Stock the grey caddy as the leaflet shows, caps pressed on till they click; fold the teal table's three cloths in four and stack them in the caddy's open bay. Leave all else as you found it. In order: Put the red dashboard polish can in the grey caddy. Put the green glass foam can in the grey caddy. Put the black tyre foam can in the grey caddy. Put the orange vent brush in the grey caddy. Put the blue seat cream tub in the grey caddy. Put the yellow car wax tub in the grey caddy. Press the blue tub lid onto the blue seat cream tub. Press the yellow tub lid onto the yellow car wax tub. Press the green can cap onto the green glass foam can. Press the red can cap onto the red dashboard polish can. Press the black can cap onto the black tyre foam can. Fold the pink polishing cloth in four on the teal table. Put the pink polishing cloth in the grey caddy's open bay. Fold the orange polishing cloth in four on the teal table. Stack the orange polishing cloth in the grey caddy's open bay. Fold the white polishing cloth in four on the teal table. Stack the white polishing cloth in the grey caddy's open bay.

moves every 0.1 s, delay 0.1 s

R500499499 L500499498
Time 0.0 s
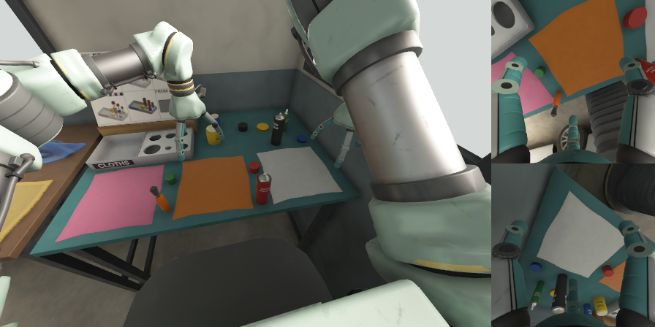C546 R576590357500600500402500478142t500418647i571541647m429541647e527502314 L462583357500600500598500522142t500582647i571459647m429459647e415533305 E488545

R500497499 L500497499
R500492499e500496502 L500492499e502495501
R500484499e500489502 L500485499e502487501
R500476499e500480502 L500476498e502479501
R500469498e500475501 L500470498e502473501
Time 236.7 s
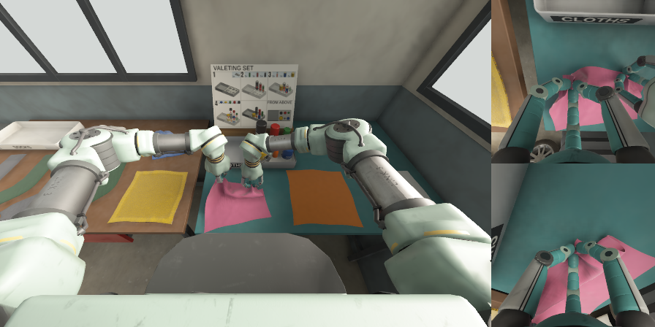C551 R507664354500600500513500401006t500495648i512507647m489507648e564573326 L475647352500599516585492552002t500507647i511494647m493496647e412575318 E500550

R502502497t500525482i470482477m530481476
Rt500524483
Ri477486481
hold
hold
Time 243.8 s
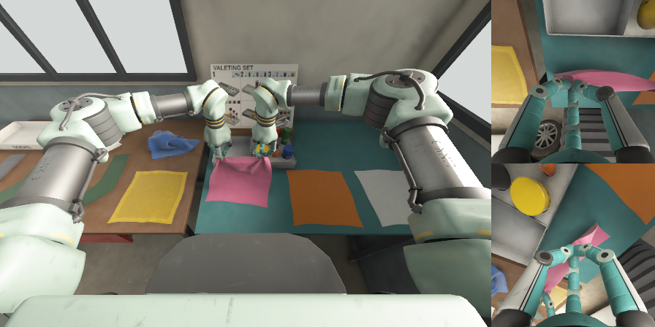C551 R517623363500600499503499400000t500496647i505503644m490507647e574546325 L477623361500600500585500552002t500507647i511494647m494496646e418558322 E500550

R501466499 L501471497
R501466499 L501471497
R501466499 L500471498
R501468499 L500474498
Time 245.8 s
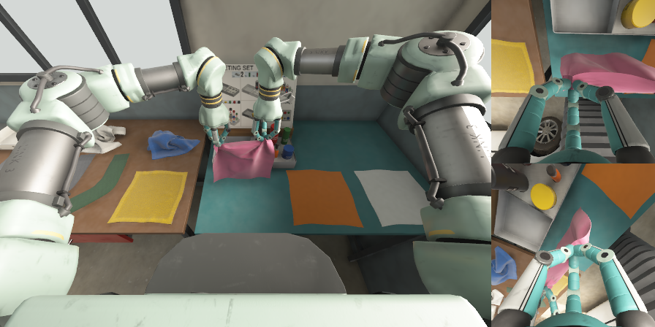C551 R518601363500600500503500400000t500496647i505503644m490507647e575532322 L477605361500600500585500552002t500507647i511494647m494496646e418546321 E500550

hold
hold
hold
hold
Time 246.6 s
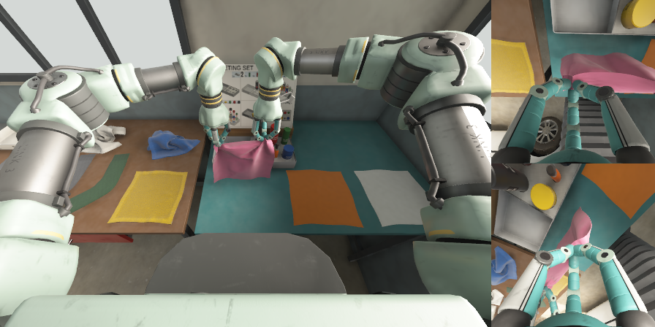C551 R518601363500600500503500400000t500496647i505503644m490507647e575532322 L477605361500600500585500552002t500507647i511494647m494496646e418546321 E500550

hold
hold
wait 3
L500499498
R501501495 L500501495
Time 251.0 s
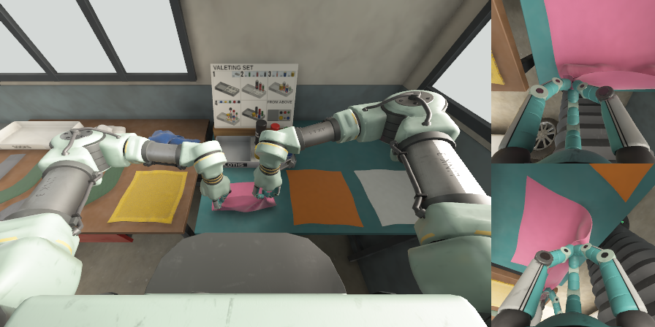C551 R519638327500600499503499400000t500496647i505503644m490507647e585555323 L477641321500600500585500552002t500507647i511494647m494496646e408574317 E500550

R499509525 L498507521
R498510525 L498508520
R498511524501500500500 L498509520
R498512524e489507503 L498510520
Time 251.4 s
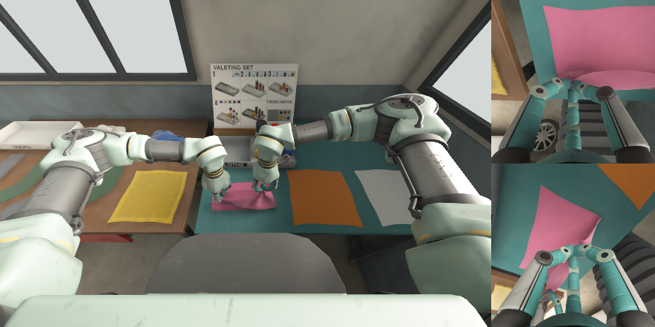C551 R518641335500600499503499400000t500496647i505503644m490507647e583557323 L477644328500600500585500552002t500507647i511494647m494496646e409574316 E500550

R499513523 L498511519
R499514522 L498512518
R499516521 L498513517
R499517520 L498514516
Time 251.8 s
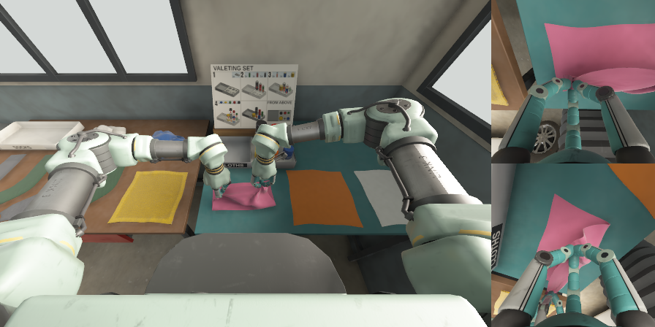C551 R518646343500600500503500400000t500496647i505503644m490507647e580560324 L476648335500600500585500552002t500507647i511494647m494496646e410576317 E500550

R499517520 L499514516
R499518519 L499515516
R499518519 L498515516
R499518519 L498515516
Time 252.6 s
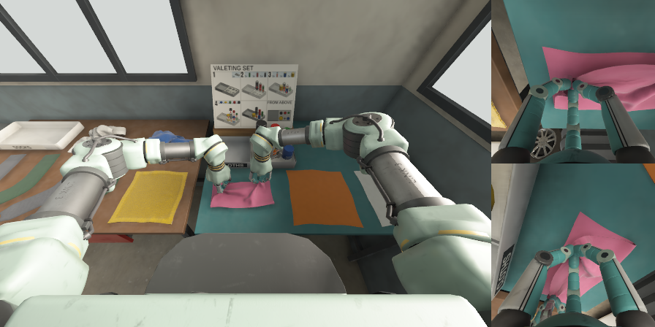C551 R516659356500600500503500400000t500496647i505503644m490507647e573569325 L475659346500600500585500552002t500507647i511494647m494496646e413581317 E500550

L500503504
hold
hold
hold
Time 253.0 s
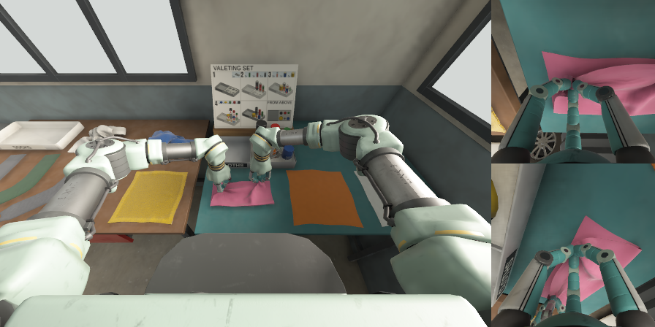C551 R516660358500600500503500400000t500496647i505503644m490507647e571570325 L475660348500600500585500552002t500507647i511494647m494496646e414582317 E500550

hold
R501501499 L500500498
R501502499 L500502498
R501505499 L500504498
R500506499 L499506499
R500507499 L500506499
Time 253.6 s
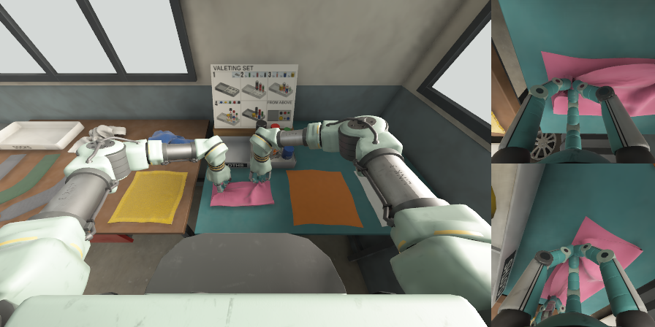C551 R516661358500600500503500400000t500496647i505503644m490507647e571571325 L475661348500600500585500552002t500507647i511494647m494496646e414582317 E500550

R500506499 L500506499
R500505499 L500504498
R501503499 L500503498m528516476
hold
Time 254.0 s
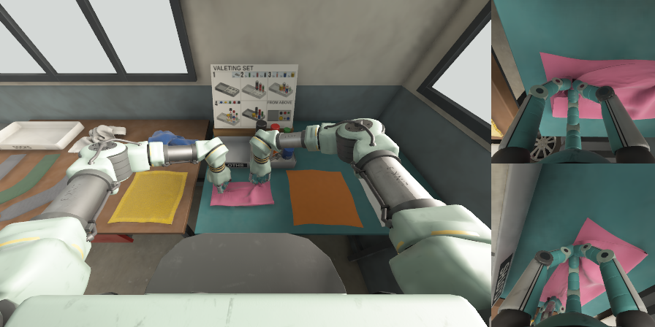C551 R516664358500600500503500400000t500496647i505503644m490507647e570573325 L475663348500600500585500552002t500507647i511494647m494496646e415583317 E500550

hold
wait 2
R502500500t500523483i477486481m529482477 L498502500t500475484i469518476m528516477
R503500500t500512490i487492489m519487485 L497501500t500485489i478513484m519511485
R504500501t500491498i506503499m500499496 L496501501t500504497i497502495m499499496
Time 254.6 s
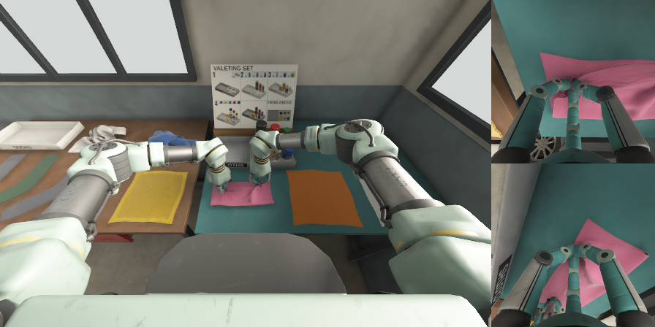C551 R517664359500600500503500400000t500495647i505503644m490507647e570573325 L475663348500600500585500552002t500507647i511494647m494497646e415584317 E500550

R505499501t500479501i520512503m485508500 L495501502t500516499i510493499m485491500
R505499501t500475501i523514504m482511501 L495501502t500518500i513491500m483489501
R505498500i518511503 L496499502t500516501i514491501m484490502
R504498500t500492499i510506501m490506501 L497498501t500507501i507496501m493496501
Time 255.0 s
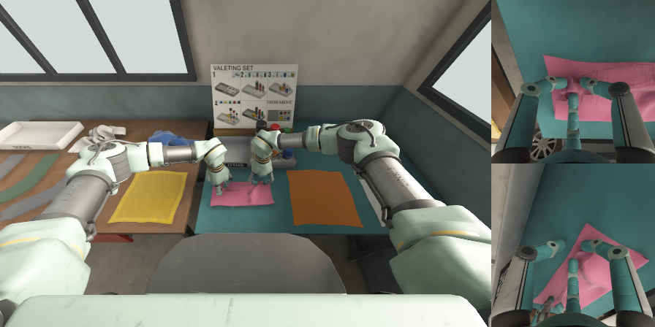C551 R518664359500600500503500400036t500473647i522513646m478513646e571573324 L473664349500600500585500552030t500523646i519489646m480489646e414584316 E500550

R504499500t500498500i506503501m494503501 L497498502m499499501
R504499500i504502501m496502501 L497499502m501500500
R505499501 L497499502t500496498i495503498m506503498
R505499501 L496499502t500493498i491505497m508505497
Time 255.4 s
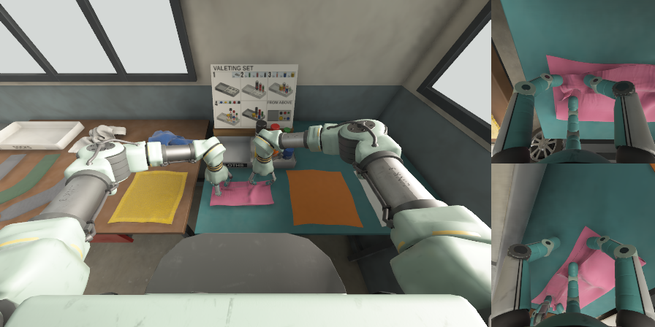C551 R519664360500600500503500400049t500469647i528517646m471517646e572573325 L472664350500600500585500552038t500528647i523487646m477487647e414583316 E500550

R505499501m500500501 L496499502i494504498m506504498
R505500500i502500501 L496498502m503502499
R505500500 L497498502i500500501m500500501
R504500500m501499500 Lt500501501i501499501m499499501
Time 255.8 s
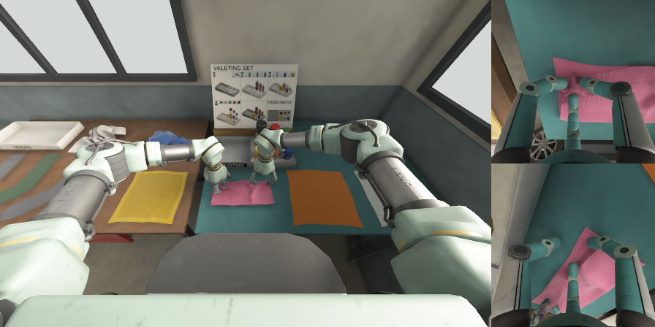C551 R521664360500600500503500400050t500469647i528517647m471517647e573573324 L471664351500600500585500552024t500521645i517491644m483491644e413583316 E500550

Ri501499500m502499500 Li502499501m498499501
hold
Rm502499500 Li501499501
Ri500499500m502499499 L500499499i501499501m499499501
Rm502499499 Lt500501501
Ri500499500
hold
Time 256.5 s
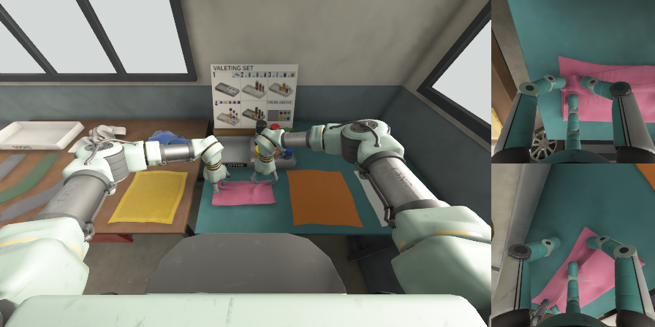C551 R521664361500600500503500400048t500469647i528516647m473515646e573573324 L470664351500600500585500552028t500522646i519489646m481489646e413583316 E500550

Ri500498500m501500500 Lt500499500
R500496498i499498500 L500496499
R500489498 L500490499
R504480497 L499482500
R509471495i500501500 L497474500
R515467492i500501500m499500500 L495469499t500504500i504498500m496498500
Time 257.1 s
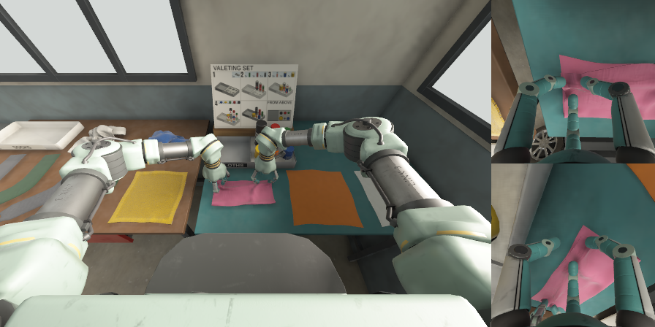C551 R522661360500600500503500400046t500469647i527514646m474515646e574571324 L470661351500600500585500552028t500522646i519489646m481489646e412582316 E500550

R521467490 L492467498
R524468489 L490467498e489484499
R526469489 L488468498
R525471489 L489470498t500501500
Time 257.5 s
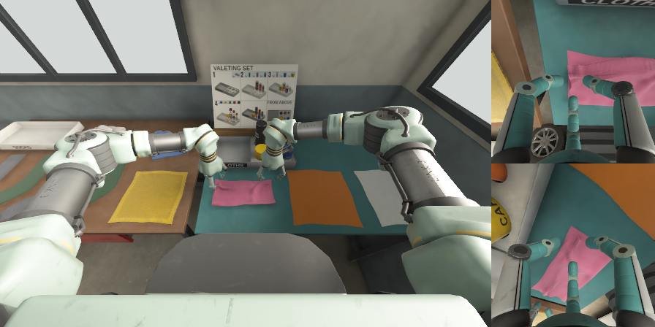C551 R528651358500600500503500400046t500469647i527515647m473515646e582564323 L467651351500600500585500552036t500526647i522487646m477487646e409576316 E500550

R523474490 L489473498
R519478491 L492477498
R514483493 L494482498
R509488495 L496488499
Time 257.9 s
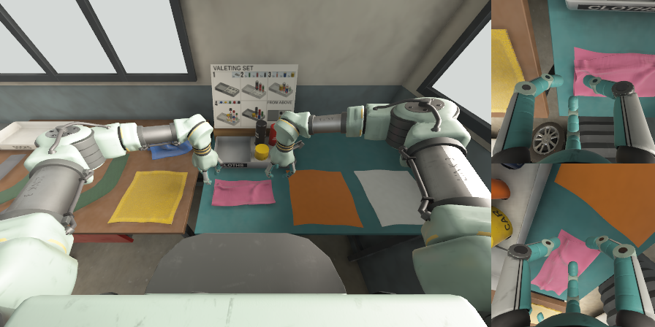C551 R535643355500600500503500400046t500469647i527515647m473515646e591557321 L464643351500600500585500553037t500527647i523487646m477487646e405571315 E500550

L498493499
hold
hold
hold
L499498499
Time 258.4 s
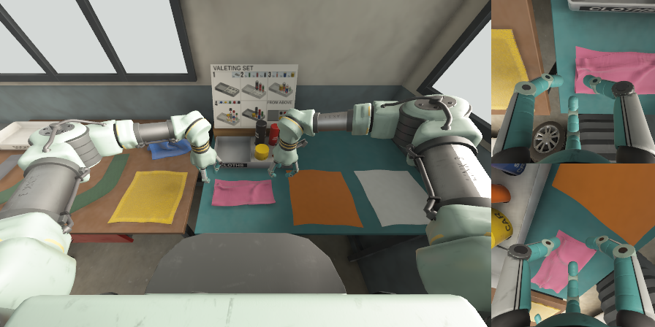C551 R537641354500600500503500400046t500469647i527515647m473515646e593555319 L463641351500600500585500552037t500527647i523487646m477487646e404569315 E500550

L497498498 B500499498
L493499497500499500500 B501497496
L489499495 B501495493
L485499494500498500500 B502494491
L482499493500497500500 B502493489
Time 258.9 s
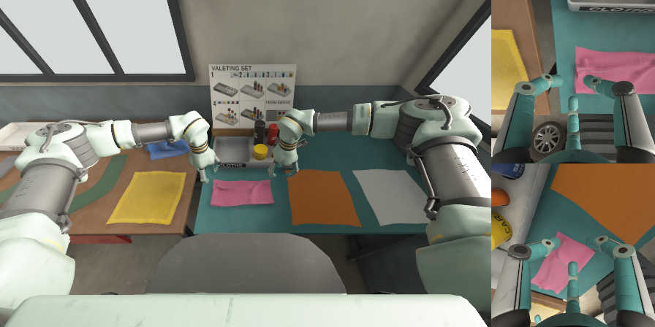C551 R537641354500600500503500400046t500469647i527515647m473515646e594555319 L462640351500600500585500553037t500527647i523487646m477487646e403569315 E500550

R501499499 L478499491500497500500 B502492488
L473499490500496500500 B502490486
L470498488500496500500 B503489483
L467498487500496500500 B503488481
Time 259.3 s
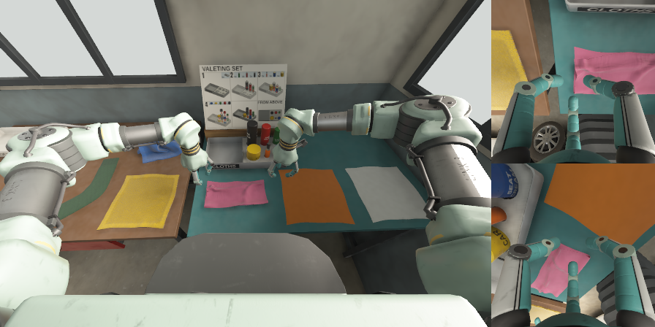C551 R537641354500600500503500400046t500469647i527515647m473515646e594555319 L456641348500600500583500555037t500527647i523487646m477487646e397568311 E500550

L465499486500495500500 B503487480
L462499484500495500500 B504486479
L460499482500494501500 B504485478
L458498481500494501500 B504484477
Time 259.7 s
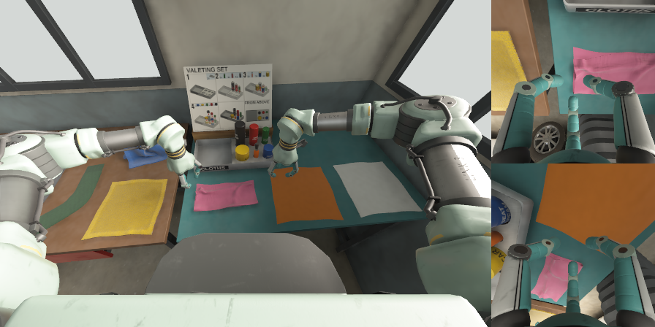C551 R537641354500600500503500400046t500469647i527515647m473515646e595555319 L445641345500600500580500559037t500527647i523487646m477487646e388568304 E500550

L457499480500494501500 B504483476
L456498478500494500500 B504483475
L455498477500494500500 B504483475
L455498475500494500500 B504483474
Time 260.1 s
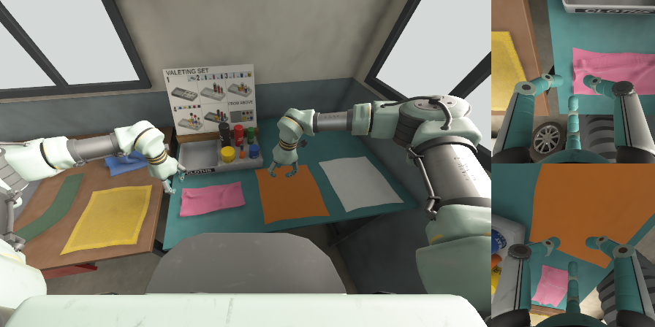C551 R537641354500600500503500400046t500469647i527515647m473515646e593555319 L429641338500600500576500565037t500527647i523487646m477487646e377567293 E500550

L455498475500493500500 B505483474
L456499474500493500500 B504483474
L457499474500493500500 B504483475
L458499473500494500500 B504484476
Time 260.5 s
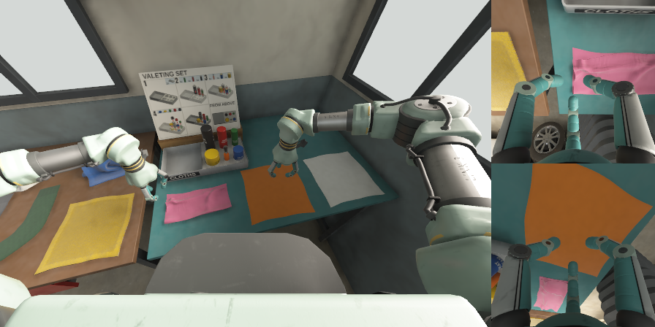C551 R537641354500600500503500400046t500469647i527515647m473515646e593555320 L414641330500600500571500571037t500527647i523487646m477487646e368565279 E500550

L460498473500494500500 B504484476
L461498473499494500500 B504485477
L464498474499495500500 B504485478
L467498475500495501500 B504486480
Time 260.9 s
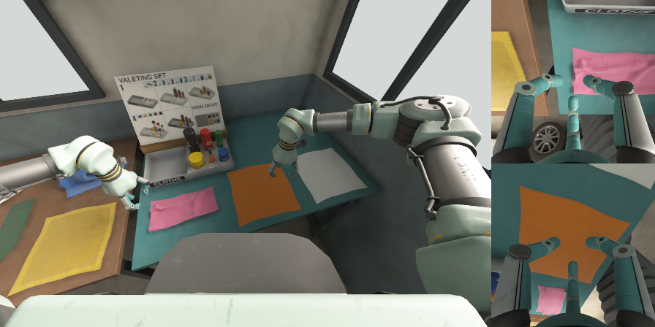C551 R537641354500600500503500400046t500469647i527515647m473515646e593555320 L401641322500600500566500575037t500527647i523487646m477487646e362563266 E500550

L469499477500495501500 B503487481
L472499478500495501500 B503489483
L475499479500496500500 B503490484
L477499481500497500500 B502491486
